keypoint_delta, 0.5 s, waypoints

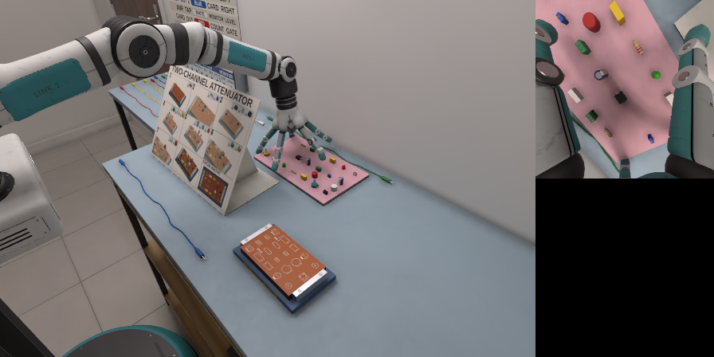R 44 586 874, 13 98 -18, -60 22 77, 158, tips 0 -117 127, 109 -35 133, 69 96 128, -69 97 128, -109 -35 133. Base. Camera 1403, -4 61 79, 100 7 0

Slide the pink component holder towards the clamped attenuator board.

R507500491500499500501500500t500499499i504499495m501499500r500498501l496499495 B500500500
